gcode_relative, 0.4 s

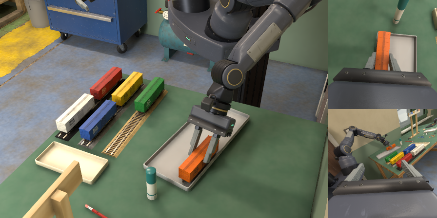R 468 -94 218, -18 98 -9, 95 15 -29, 110. L 430 622 47, 47 28 -83, 51 -86 0, 36. Camera 804 1246 767, -32 -72 -62, -91 41 -1

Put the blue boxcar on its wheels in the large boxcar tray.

T2 G91 G1 X-0.2 Y0.3 Z8.4 A0.0 B0.0 C0.0 S49.7
